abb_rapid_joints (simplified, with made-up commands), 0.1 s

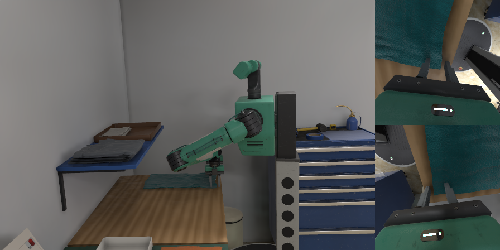R joints 22 58 -58 134 47 -90 -33, 331 -249 15, 1 0 -100, 99 17 1, 37. L joints 65 12 -107 120 57 -85 33, 297 -31 15, 0 0 -100, -99 -17 0, 38. Torso joints 641. Base. Camera -27 1944 753, 23 -96 -18, -97 -23 -5
T_ROB_R: MoveAbsJ [22.1,58.2,-58.3,134.2,46.7,-89.8,-33.4], v10, fine, tool0;
T_ROB_R: g_MoveTo 37.3;
T_ROB_L: MoveAbsJ [65.0,11.8,-106.9,120.0,57.5,-84.6,33.0], v10, fine, tool0;
T_ROB_L: g_MoveTo 37.7;
Set_torso [641.4];
Set_base [0.0,0.0,0.0];

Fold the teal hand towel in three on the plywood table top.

T_ROB_R: MoveAbsJ [22.1,58.0,-58.5,133.8,46.9,-90.0,-33.6], v30, fine, tool0;
T_ROB_R: g_MoveTo 34.4;
T_ROB_L: MoveAbsJ [64.7,12.1,-107.0,119.5,57.7,-84.0,32.4], v30, fine, tool0;
T_ROB_L: g_MoveTo 34.9;
Set_torso [640.4];
